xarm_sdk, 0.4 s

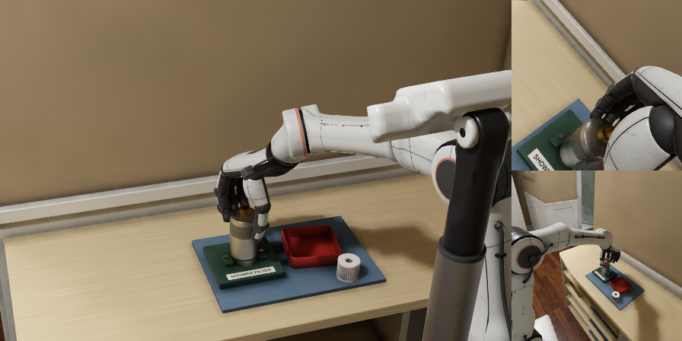R 624 263 122, -1 1 -100, 89 45 -1, 65, tips 22 23 177, 30 110 178, 6 110 178, -18 110 173, -39 113 155. Base. Camera -756 547 1095, 84 -19 -52, -20 -98 3
arm.set_servo_cartesian([623.6, 262.8, 122.1, -179.7, -0.9, 116.9])
arm.set_gripper_position(406)
arm.move_thumb(21.8, 23.3, 176.8)
arm.move_index(30.1, 109.7, 177.7)
arm.move_middle(5.9, 109.8, 177.8)
arm.move_ring(-17.6, 110.5, 172.9)
arm.move_little(-38.8, 112.8, 155.4)
base.move(0.0, 0.0, 0.0)

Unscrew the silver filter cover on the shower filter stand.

arm.set_servo_cartesian([623.2, 263.6, 122.0, -179.7, -0.1, 96.7])
arm.set_gripper_position(409)
arm.move_thumb(22.5, 23.1, 176.8)
arm.move_ring(-17.5, 110.6, 172.9)
arm.move_little(-38.8, 113.0, 155.3)
base.move(0.0, -0.1, 0.0)
